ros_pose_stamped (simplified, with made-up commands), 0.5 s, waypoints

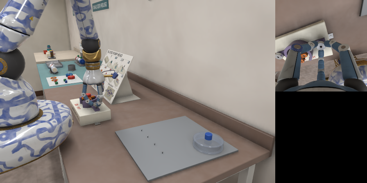R 355 156 87, 0 0 -100, -75 -66 1, 21, tips 0 -19 146, 16 9 147, -16 9 146. Base. Camera 135 -679 411, 43 85 -31, 89 -46 -2
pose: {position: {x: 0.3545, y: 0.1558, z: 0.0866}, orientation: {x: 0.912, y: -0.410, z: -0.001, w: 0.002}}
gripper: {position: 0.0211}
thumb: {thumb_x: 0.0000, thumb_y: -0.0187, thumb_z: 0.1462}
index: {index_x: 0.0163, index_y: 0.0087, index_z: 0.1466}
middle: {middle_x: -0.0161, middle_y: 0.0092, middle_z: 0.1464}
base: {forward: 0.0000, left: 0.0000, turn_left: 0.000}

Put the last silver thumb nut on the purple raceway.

pose: {position: {x: 0.3543, y: 0.1561, z: 0.0800}, orientation: {x: 0.912, y: -0.410, z: -0.001, w: 0.002}}
gripper: {position: 0.0057}
thumb: {thumb_x: 0.0000, thumb_y: -0.0121, thumb_z: 0.1440}
index: {index_x: 0.0101, index_y: 0.0044, index_z: 0.1439}
middle: {middle_x: -0.0106, middle_y: 0.0051, middle_z: 0.1437}
base: {forward: 0.0001, left: 0.0000, turn_left: -0.001}
